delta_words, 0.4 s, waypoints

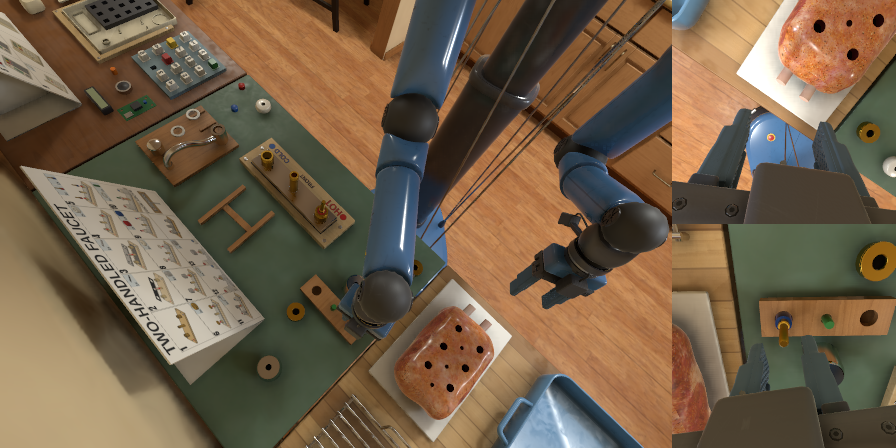R 139 717 110, 0 100 0, -81 0 59, 32. L 471 629 155, -11 97 -22, -94 -3 35, 58. Base. Camera 1702, 12 91 40, 99 -13 0

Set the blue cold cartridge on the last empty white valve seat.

R right 2 down 47 L right 0 B500500500
